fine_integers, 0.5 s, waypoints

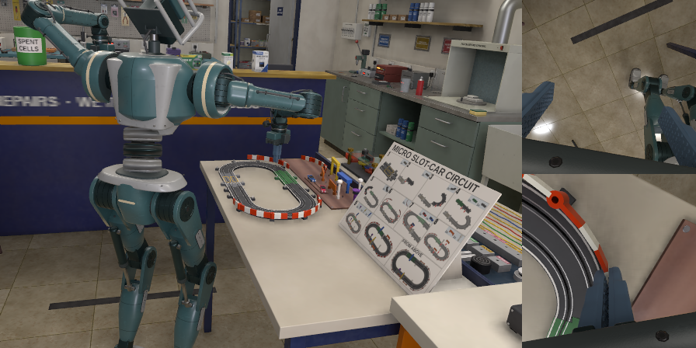R 452 -320 26, 0 1 -100, 95 -32 0, 3. L 326 445 320, 0 0 -100, 0 -100 0, 110. Base. Camera -1300 -836 581, 90 30 -33, 33 -94 6
45199,-31969,2631,-25463,-18324,-61,271,32625,44536,31972,31415,30,24,11000,0,0,0

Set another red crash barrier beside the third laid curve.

45200,-31951,1375,-25457,-18333,-71,0,32636,44536,31964,31413,33,20,11000,-2,-8,3
